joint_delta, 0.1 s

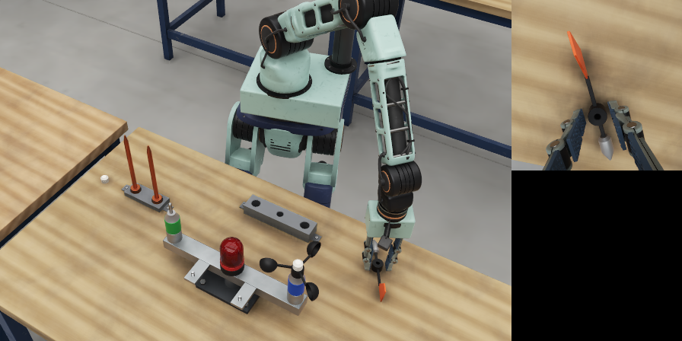R joints -46 47 -8 99 10 35 19, 425 324 28, 0 -1 -100, 22 -98 1, 38. Torso joints 428. Base. Camera 1316 259 1173, -68 -18 -71, -25 97 0

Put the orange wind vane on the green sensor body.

R500502501501500496500500 B500500500
